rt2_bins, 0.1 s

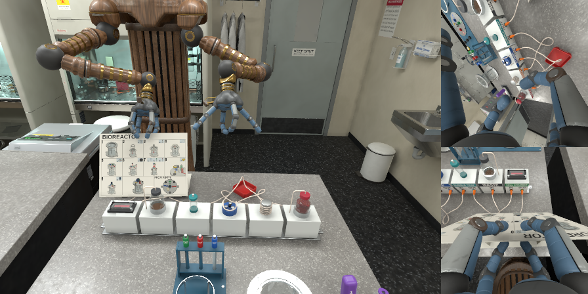R 569 52 260, 61 0 -79, -56 -70 -43, 45, tips 0 -32 179, 32 0 179, 0 33 179, -32 0 179. L 677 456 337, 57 4 -82, -76 -35 -54, 35, tips 0 28 163, 146 0 157, 0 -27 163, -145 0 158. Base. Camera 1704 433 812, -88 -1 -47, -2 100 2

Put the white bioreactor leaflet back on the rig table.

0 123 127 138 128 135 128 196 128 128 128 128 128 128 128 128 128 128 128 128 128 128 128 128 128 128 209 128 128 128 128 128 128 128 128 128 128 128 128 128 128 128
